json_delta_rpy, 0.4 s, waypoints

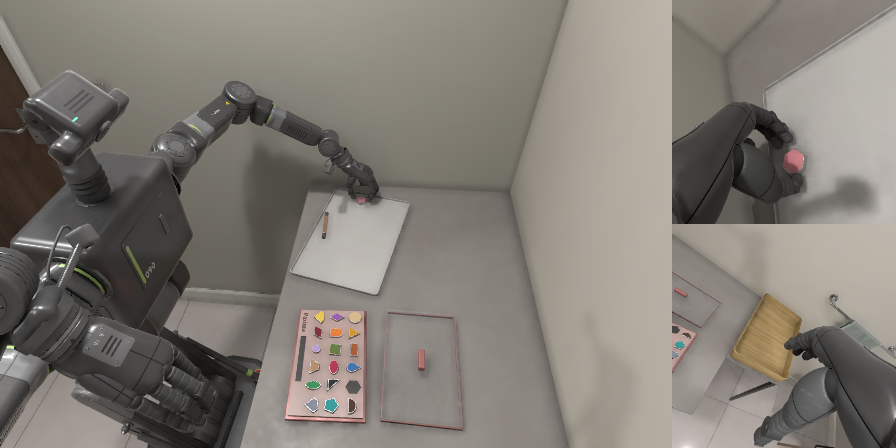R 312 -338 499, 0 0 -100, 100 0 0, 96, tips 15 -12 123, 21 106 124, 4 106 125, -13 107 122, -28 104 102. L 413 590 30, 0 -1 -100, -100 -2 0, 38, tips 15 -20 124, 24 -73 126, 7 -74 126, -10 -41 66, -21 -39 60. Base. Camera 590 -538 1019, -17 70 -70, 98 19 -4

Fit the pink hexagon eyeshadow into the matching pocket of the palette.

{"right": {"position": {"x": 0.0, "y": 0.3, "z": 0.1}}, "left": {"position": {"x": -0.1, "y": -0.1, "z": -11.4}, "grip": 0.30, "thumb": {"thumb_x": 0.0, "thumb_y": -5.0, "thumb_z": 0.0}, "index": {"index_x": 0.0, "index_y": 6.0, "index_z": 0.0}, "middle": {"middle_x": 0.0, "middle_y": 6.0, "middle_z": 0.0}, "ring": {"ring_x": 0.0, "ring_y": 0.0, "ring_z": -0.6}, "little": {"little_x": 0.2, "little_y": 0.1, "little_z": 0.0}}, "base": {"forward": 0.1, "left": 0.0, "turn_left": 0.0}}
